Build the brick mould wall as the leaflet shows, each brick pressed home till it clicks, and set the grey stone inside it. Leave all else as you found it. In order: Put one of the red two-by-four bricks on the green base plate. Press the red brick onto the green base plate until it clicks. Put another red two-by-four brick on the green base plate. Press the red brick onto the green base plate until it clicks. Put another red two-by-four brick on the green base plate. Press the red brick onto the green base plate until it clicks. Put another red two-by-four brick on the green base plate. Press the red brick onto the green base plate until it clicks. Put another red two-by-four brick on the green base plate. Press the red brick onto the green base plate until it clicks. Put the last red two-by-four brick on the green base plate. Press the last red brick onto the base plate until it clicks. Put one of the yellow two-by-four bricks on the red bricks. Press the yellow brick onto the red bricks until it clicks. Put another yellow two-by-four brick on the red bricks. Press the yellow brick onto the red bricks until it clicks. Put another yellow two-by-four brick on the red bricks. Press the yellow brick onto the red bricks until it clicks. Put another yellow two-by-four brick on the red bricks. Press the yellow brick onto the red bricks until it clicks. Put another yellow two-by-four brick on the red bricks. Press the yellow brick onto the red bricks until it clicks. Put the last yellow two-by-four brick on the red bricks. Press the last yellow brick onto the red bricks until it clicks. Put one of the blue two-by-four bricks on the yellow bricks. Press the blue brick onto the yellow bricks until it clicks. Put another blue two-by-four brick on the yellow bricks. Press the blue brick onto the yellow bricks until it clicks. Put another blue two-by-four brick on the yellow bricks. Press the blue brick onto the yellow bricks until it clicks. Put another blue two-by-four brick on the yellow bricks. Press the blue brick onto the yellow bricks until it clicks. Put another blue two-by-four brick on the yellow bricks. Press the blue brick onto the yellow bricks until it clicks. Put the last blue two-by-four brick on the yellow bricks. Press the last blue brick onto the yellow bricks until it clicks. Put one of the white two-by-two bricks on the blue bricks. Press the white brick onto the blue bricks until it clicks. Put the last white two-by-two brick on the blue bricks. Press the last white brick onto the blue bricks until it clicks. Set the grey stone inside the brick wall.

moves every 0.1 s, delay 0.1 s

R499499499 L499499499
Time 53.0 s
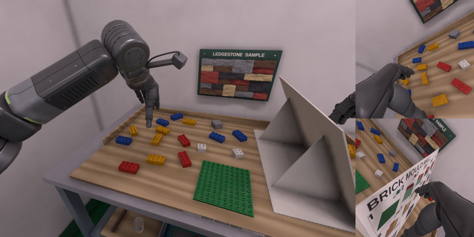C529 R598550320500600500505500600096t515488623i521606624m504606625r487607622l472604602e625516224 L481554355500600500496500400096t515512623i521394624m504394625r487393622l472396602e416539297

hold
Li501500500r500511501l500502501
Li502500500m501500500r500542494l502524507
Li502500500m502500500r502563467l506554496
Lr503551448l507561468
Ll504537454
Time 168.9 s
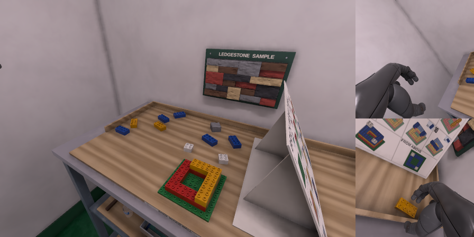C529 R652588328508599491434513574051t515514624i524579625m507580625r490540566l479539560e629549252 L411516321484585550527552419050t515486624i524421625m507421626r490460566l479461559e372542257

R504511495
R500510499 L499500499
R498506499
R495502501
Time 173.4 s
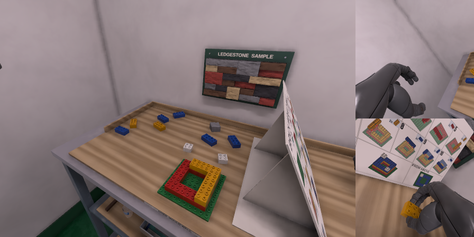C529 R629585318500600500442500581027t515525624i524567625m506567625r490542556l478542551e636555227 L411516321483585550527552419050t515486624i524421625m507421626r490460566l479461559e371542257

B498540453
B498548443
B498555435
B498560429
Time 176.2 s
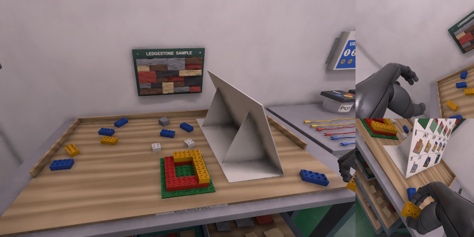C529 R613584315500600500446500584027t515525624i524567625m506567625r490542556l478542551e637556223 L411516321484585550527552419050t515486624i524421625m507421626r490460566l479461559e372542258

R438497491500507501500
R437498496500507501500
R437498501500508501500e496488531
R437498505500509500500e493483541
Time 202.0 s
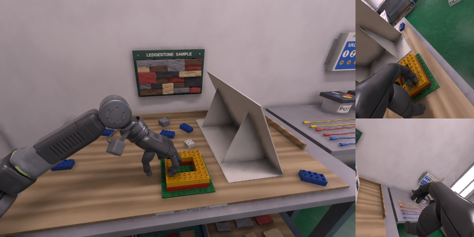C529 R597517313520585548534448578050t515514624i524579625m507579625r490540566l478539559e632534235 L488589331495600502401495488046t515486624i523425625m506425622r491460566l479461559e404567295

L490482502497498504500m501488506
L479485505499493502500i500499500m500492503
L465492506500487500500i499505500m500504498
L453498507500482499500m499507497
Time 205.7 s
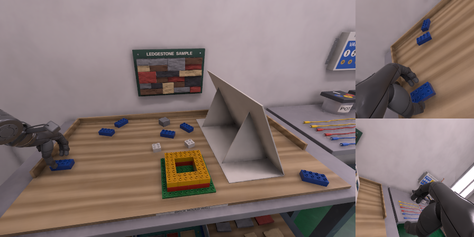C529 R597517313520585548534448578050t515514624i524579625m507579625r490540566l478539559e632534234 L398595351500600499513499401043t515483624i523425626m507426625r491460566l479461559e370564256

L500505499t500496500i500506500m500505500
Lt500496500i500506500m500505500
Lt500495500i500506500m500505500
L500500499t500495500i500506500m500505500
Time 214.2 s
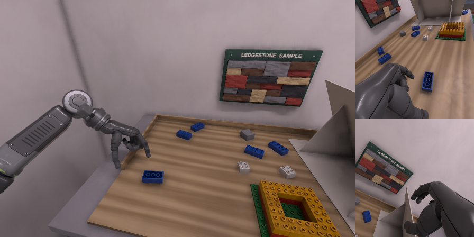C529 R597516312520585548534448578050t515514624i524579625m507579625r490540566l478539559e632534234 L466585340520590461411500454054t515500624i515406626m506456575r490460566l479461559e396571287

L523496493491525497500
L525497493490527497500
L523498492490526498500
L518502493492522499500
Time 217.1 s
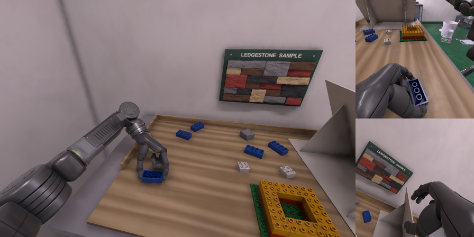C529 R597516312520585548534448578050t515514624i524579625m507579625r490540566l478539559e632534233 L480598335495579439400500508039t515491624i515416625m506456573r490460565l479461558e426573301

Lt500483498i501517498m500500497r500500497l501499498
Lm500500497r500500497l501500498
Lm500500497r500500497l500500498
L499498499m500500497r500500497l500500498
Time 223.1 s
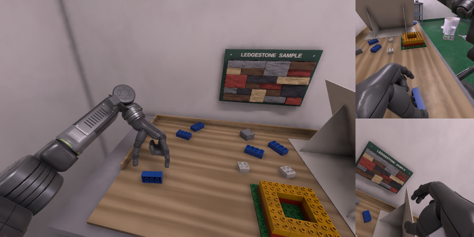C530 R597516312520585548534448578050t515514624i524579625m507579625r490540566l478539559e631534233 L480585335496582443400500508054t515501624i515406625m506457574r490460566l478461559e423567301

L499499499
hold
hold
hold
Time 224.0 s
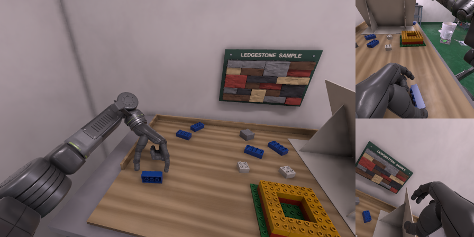C529 R597516312520585548534448578050t515514624i524579625m507579625r490540566l478539559e631534234 L480590335495579438400500508051t515498624i515408625m506457574r490460566l478461559e426569302

L499517499t500495500i500505500
L500508499t500495500i500505500
L499502499t500495500i500505500
Lt500496500i500505500
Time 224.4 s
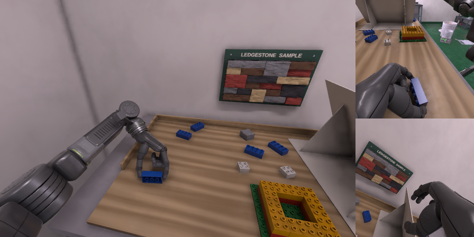C529 R597516312520585548534448578050t515514624i524579625m507579625r490540566l478539559e632534233 L480597335495579438400500508041t515492624i515415625m506457574r490460566l478461559e426573301

Lt500497500i500503500
Lt500491500i501509500m500500498r500500498l501500499
Lt501485499i502515499m500500497r500500497l501500497
Lt501484499i502517499m500500497
Lt500483498i501517498m500500497r500500497l501500497
Li501517498m500500497r500500497
Lm500500497l500499498
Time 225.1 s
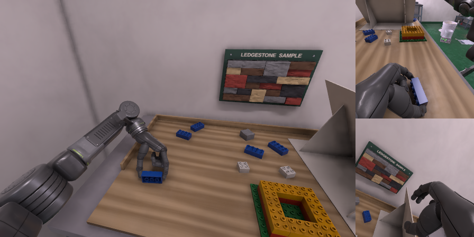C529 R597516312520585548534448578050t515514624i524579625m507579625r490540566l478539559e631534233 L480597335495579438400500508038t515490624i515417625m506457571r490460563l479461556e426573301

L499495498503500500500m500500497r500500497l500500498e494495499
L499486497508500500500
L499481496516500499500t502483499m500500497r500499497l500499498
L499482495525500498500
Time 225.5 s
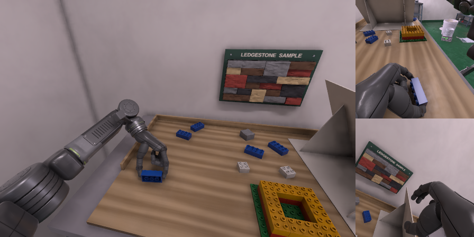C530 R597516312520585548534448578050t515514624i524579625m507579625r490540566l478539559e631534233 L480596335495581442400499508038t514490624i515417625m506456567r490460559l479461554e424571301

L498485494531500497500m500500497
L498487493533500497500m500499498r499499498l500499499
L498490493533500497500
L499493493533500497500e466502481
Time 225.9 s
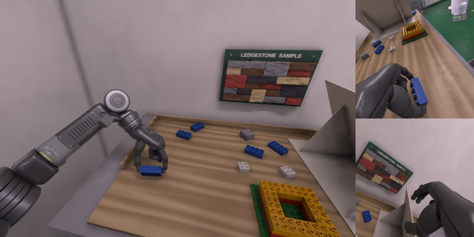C529 R597516312520585548534448578050t515514624i524579625m507579625r490540566l478539559e632534234 L480590335498597478400499508039t515490624i515417625m506456564r490459557l479459552e410571296

L499499493532500497500m500499499r500498499l500499499e467504480
L499504492533500497500
L499510493533500498500
L499510493533500498500
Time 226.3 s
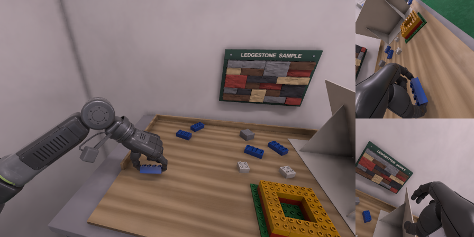C529 R597516312520585548534448578050t515514624i524579625m507579625r490540566l478539559e632534234 L480590334501597524400500507039t515490624i515417625m506455563r490457556l478458551e397572288

L499512493533500497500
L499513494533501497500
L499514495528501498500
L499516496521500499500
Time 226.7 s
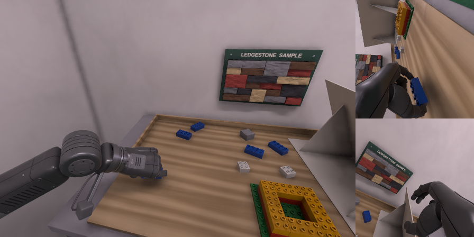C529 R597516312520585548534448578050t515514624i524579625m507579625r490540566l478539559e632534234 L480594334505576564400500507039t515490624i515417625m506455563r490457556l478458551e387579277

L499515498512500499500
L499510499
L500504499502500500500
L500501499
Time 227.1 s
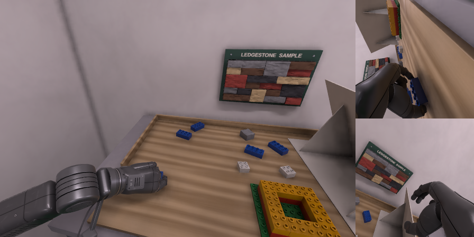C529 R597516313520585548534448578050t515514624i524579625m507579625r490540566l478539559e632534234 L480599333506562578400500508039t515490624i515417625m506455563r490457556l478458551e383585271

hold
L499501500
hold
Lt502487499i501512499
L499500500499500500500t501496500i500504500
Lt500501500i500499500
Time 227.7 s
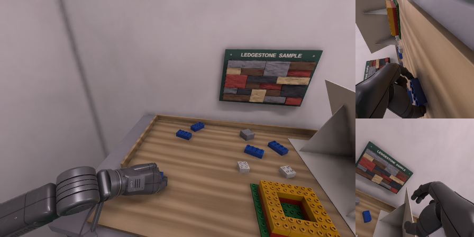C529 R597516313520585548534448578050t515514624i524579625m507579625r490540566l478539559e632534234 L480599333506561579400500508039t514491624i515417625m506455563r490457556l478458551e383585271

Lt500501500i500499500
Lt500502500i500498500
L499498500t500502500i500498500
L500496500t500505500i500494500m500501502r500501501l500501501
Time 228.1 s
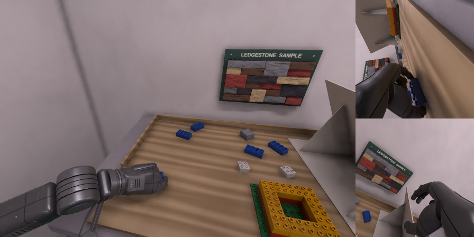C529 R597516313520585548534448578050t515514624i524579625m507579625r490540566l478539559e632534234 L480600333506562579400500508043t514493624i515415625m506455563r490457556l478458551e383585271

L500486500t501508500i501491500m500501505r500501502l501503503
L500477499m500500506r500502506l501502505
L499472499t501504500m500500506r500501504l500501503
L499474499i500499500m500500506r500501506l500499504
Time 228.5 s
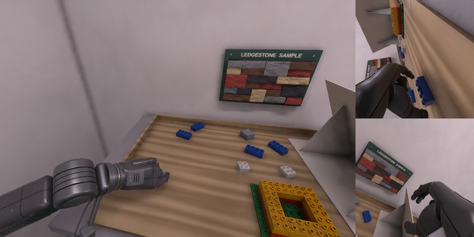C529 R597516313520585548534448578050t515514624i524579625m507579625r490540566l478539559e632534234 L480594333506561579400500507054t515500624i515406625m506455568r490459560l479460554e384583272

L499476499m500501505r500501505l501501504
L500479499l501501504
L500487499r500500502
Lm500500501r500500501
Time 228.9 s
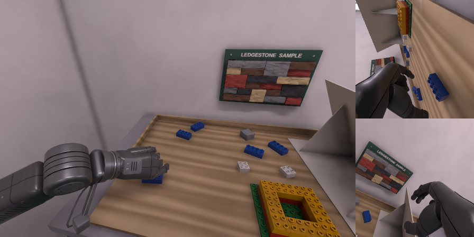C529 R597516313520585548534448578050t515514624i524579625m507579625r490540566l478539559e632534234 L480585333506561579400500508055t515501624i515405625m506456574r490460565l479461559e384579275

L499499499
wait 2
Lm500500501
Lt500503500i502497500m500499511
Lt500507500i505493500m499486534
Lt500509499i506493500m499463546
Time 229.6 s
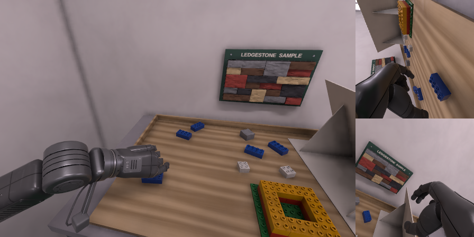C529 R597516313520585548534448578050t515514624i524579625m507579625r490540566l478539559e632534234 L480584333506562579400500508055t515501624i515405625m506456575r490460566l479461559e384578276

Lt500508498i506494499m501443537
Li504495499m501456517
Lm501475502
Lm500489499
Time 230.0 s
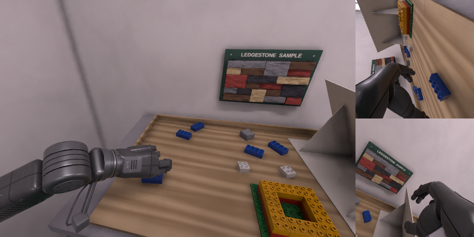C529 R597516313520585548534448578050t515514624i524579625m507579625r490540566l478539559e632534234 L480584333506562579400500508096t515511623i523396625m506405626r490460566l479461559e384578276

hold
Lm500496500
hold
hold
hold
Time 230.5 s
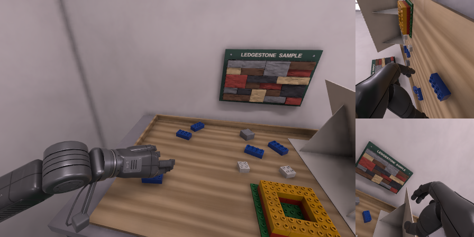C529 R597516313520585548534448578050t515514624i524579625m507579625r490540566l478539559e632534234 L480584333506562579400500508096t515512623i524394624m506394625r490460566l479461559e384578275

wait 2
L500499500496494500500t500494502i500502501m500502500
L501499501492486499500t500486502i500507501m500508500
L503498501488479499500t500483501i500512501m500512500
L503498501486475498500i500512500m500512500
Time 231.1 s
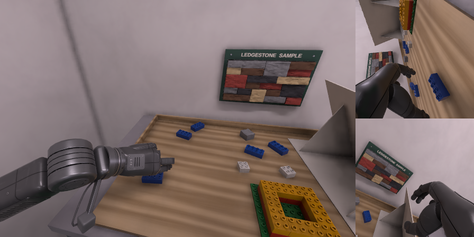C529 R597516313520585548534448578050t515514624i524579625m507579625r490540566l478539559e632534234 L480585334497567574400500495089t515503625i524399625m506399625r490460566l479461559e387578278

L502498502485473497500t500490500i500512500m500512500
L502499502485472495500t500493500i500512500m500512500
L501498502485472493500t500492500i500512500m500512500
L500499502486472492500t500493500i500501500m501500500e523493516
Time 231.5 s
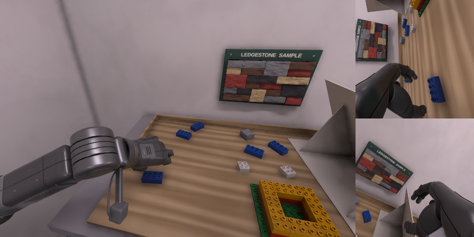C529 R597516313520585548534448578050t515514624i524579625m507579625r490540566l478539559e632534234 L480585334476582553409500459060t515490624i524415625m506415625r490460566l479461559e398576288

L500498503487473491500t500499500i500501500m500501500
L500499503488473490500t500499500i500502500m500502500
L499499502489473489500t500494500i500506500m500507500r500500499l500500499
L498499502490472488500t500499500i500503500m500504500r499500500l500500501
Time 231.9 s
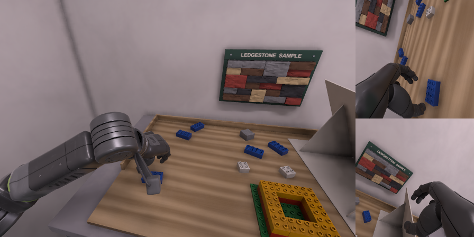C529 R597516313520585548534448578050t515514624i524579625m507579625r490540566l478539559e632534234 L480586334472592527431500428052t515486624i524419625m506418625r490460566l479461559e406575293

L498500502491472487500t500495500i500502500r500500499l501500500e507497504
L498500502493473486500t500503500i500499500r500500501l500500501e500491502
L497500501495473485500e494487500
L496500501496473485500e493488499
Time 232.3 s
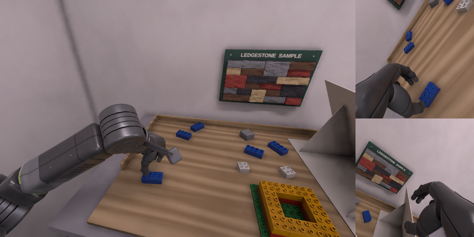C529 R597516313520585548534448578050t515514624i524579625m507579625r490540566l478539559e631534234 L480586335484598506463500407047t515484624i524421625m506421625r490460566l479461560e410574295

L497500500497478487500e493489498
L498499500498484490500
L498500499499491495500
hold
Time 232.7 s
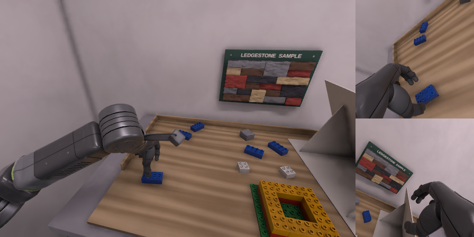C529 R597516313520585548534448578050t515514624i524579625m507579625r490540566l478539559e632534234 L480587335499600500491500400050t515486624i524421625m506421625r490460566l478461560e407570295

hold
hold
L499511499t500495500i500505500m500505500
L498522499500501499500
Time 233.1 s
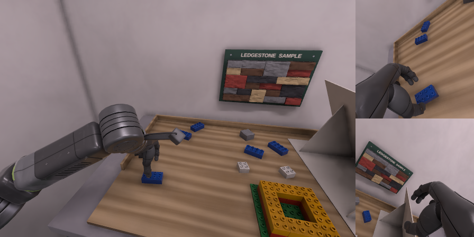C529 R597517313520585548534448578050t515514624i524579625m507579625r490540566l478539559e632534234 L480587335500600500492500400049t515486624i524421625m506421625r490460566l478461560e407570295

L498527499t500495500i500505500m500505500
L499522499t500496500i500505500m500505500
L499514499t500496500i500505500m500505500
L499506499t500496500i500505500m500505500
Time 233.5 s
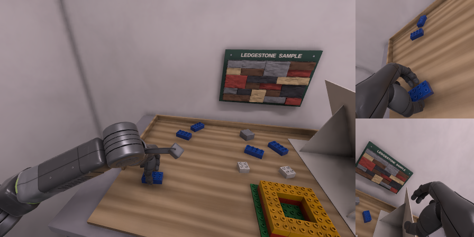C529 R597516313520585548534448578050t515514624i524579625m507579625r490540566l478539559e632534234 L480597335500600499492500400037t515480624i524428625m506428625r490460566l478461560e405576293

Lt500496500i500505500m500505500
Lt500496500i500505500m500505500
Lt499500500i500505500m500502500
L499497500t500496499i500502499
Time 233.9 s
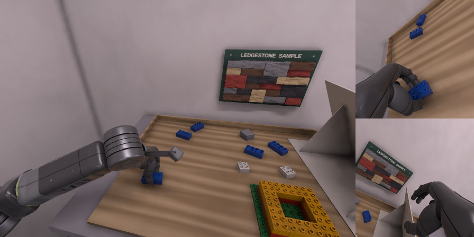C529 R597516313520585548534448578050t515514624i524579625m507579625r490540566l478539559e632534234 L480598335500600500492500400029t515477625i524432626m506433626r490460566l478461560e405577292

L499485499t501490498i499503499m500504499r500500498l501500498
L497472498501499500500t502483496i499505498m500506497r500500497e502482505
L488464494501494500500t502483496i499507498m500507497l501499497e495471503
L477464489500488500500i499509498m500508497r500500497e485461497
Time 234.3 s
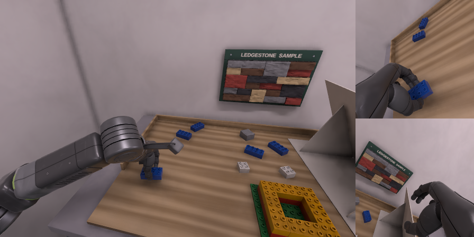C529 R597516313520585548534448578050t515514624i524579625m507579625r490540566l478539559e632534234 L479591334500600500493500400027t515475624i523433625m506433625r490460564l479461558e406574293

L468473486500481500500r500500497l501500497e479459491
L463482484500476500500r500500497l500500498e477463487
L461491483499475500500t501484496i499508498r500500497l500500498e479471485
L462494483499476500500r500500497l500500498e480474484
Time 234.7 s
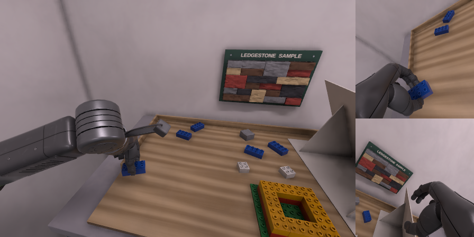C529 R597516313520585548534448578050t515514624i524579625m507579625r490540566l478539559e632534234 L467581329501600501520501402027t515475624i523434625m507434625r490460561l479460555e398559291

L467495485500480500500e482478484
L473496488500486500500r500499497l500499498e485483485
L484496493500493500500e491489490
hold
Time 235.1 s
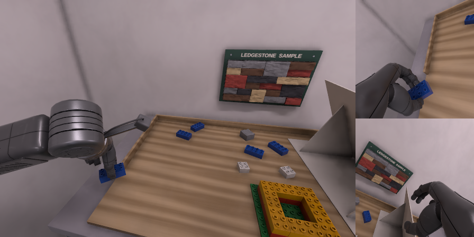C529 R597516313520585548534448578050t515514624i524579625m507579625r490540566l478539559e632534234 L454580324501600501544500410027t515475624i523434625m507434625r490460558l479460553e391550284

Lt502484496m499508497r500499499l500499499
hold
hold
Lr499499499 B500499496
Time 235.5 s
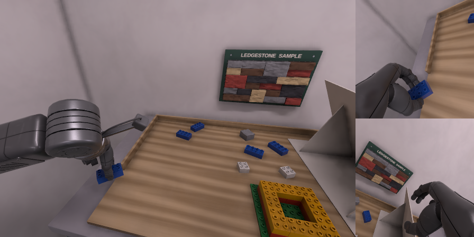C529 R597517313520585548534448578050t515514624i524579625m507579625r490540566l478539559e632534234 L454580324500600500545500410027t515475624i523434625m506434625r490459557l478459551e390549283

B500496483
B500491466
B499487451
B499484440
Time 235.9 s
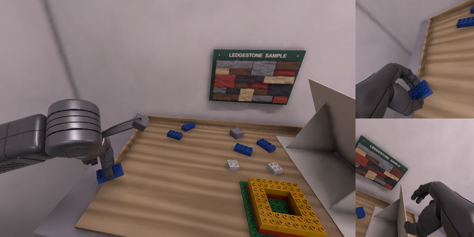C529 R597516313521585548533448578050t515514624i524579625m507579625r490540566l478539559e631534236 L454580324501600500544500410027t515475624i523434625m506434625r490458556l478459551e389549281

B499482434
B499482435
B499484440
B499487450
